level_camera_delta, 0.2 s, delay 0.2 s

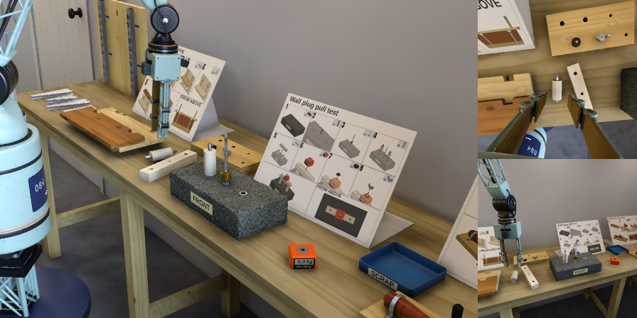R -245 654 1784, -8 100 -4, 40 -1 -92, 58. Base. Camera 766, 0 39 92, 100 -1 0

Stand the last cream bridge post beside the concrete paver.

R499525502505486491500 B500500500
